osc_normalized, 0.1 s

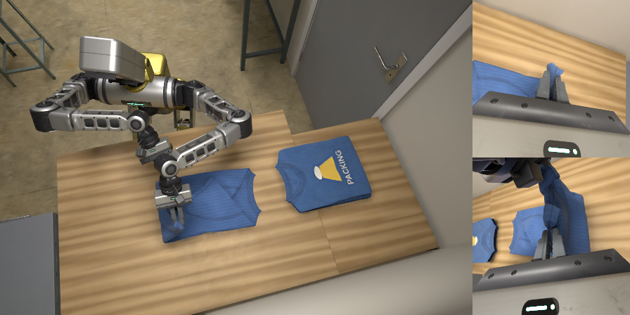R 403 172 212, 58 41 -71, 39 -90 -20, 7. L 565 232 214, 64 15 -75, 30 -95 8, 8. Base. Camera 736 406 1223, -38 0 -93, -6 100 3

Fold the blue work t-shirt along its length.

[0.016, -0.045, -0.002, 0.000, 0.000, -0.025, 0.86, 0.023, -0.059, -0.001, 0.001, 0.001, -0.030, 0.86, 0.000, 0.000, 0.029]
